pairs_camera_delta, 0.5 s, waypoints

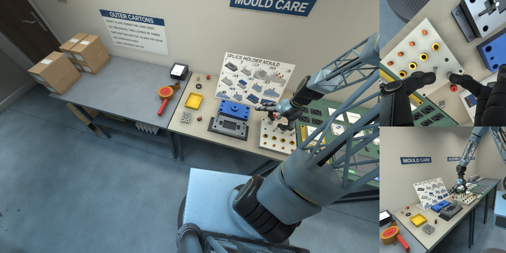R 493 -21 841, -3 49 87, -53 -74 40, 28, tips 0 -27 157, 30 125 157, 0 24 160, -30 125 157. Base. Camera 788, 0 -52 -86

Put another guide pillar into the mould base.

position x=+30 y=+15 z=+11 rotation rx=+0.0 ry=+0.3 rz=-0.2 grip=+1 thumb thumb_x=+0 thumb_y=+0 thumb_z=+0 index index_x=+0 index_y=+0 index_z=+0 middle middle_x=+0 middle_y=+0 middle_z=+0 ring ring_x=+0 ring_y=+0 ring_z=+0
